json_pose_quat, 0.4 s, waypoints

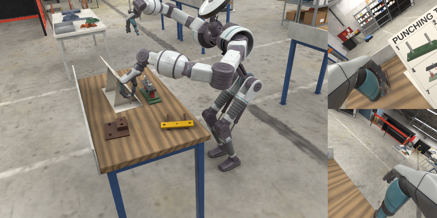R 592 -516 333, 1 1 -100, 31 -95 -1, 119, tips 21 -14 152, 30 130 154, 6 130 155. L 842 218 163, 2 0 -100, -100 0 -2, 12, tips 22 -42 152, 35 -75 154, 9 -75 154. Base. Camera 1108 1621 894, -27 -81 -52, -93 36 -8
{"right": {"position": [0.592, -0.516, 0.333], "rotation": [0.005, -0.987, -0.159, -0.004], "gripper": 0.119, "thumb": [0.021, -0.014, 0.152], "index": [0.030, 0.130, 0.154], "middle": [0.006, 0.130, 0.155]}, "left": {"position": [0.842, 0.218, 0.163], "rotation": [0.005, -0.708, 0.706, -0.006], "gripper": 0.012, "thumb": [0.022, -0.042, 0.152], "index": [0.035, -0.075, 0.154], "middle": [0.009, -0.075, 0.154]}, "base": [0.000, 0.000, 0.000]}

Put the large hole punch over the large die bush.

{"right": {"position": [0.592, -0.517, 0.333]}, "left": {"position": [0.743, 0.088, 0.190], "rotation": [0.000, -0.705, 0.709, -0.001], "gripper": 0.000, "thumb": [0.025, -0.071, 0.141], "index": [0.032, -0.061, 0.149], "middle": [0.008, -0.060, 0.147]}}
